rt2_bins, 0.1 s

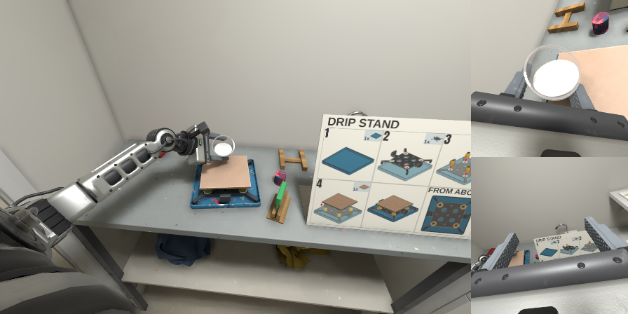R 397 -179 585, 86 48 -19, 49 -87 0, 110. L 549 379 111, 81 -34 -48, -58 -50 -64, 58. Base. Head 33 38. Camera 112 47 501, 66 43 -61, 55 -84 0

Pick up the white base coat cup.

0 128 128 128 128 128 128 0 129 128 129 133 121 125 127 128 128 128 128 128
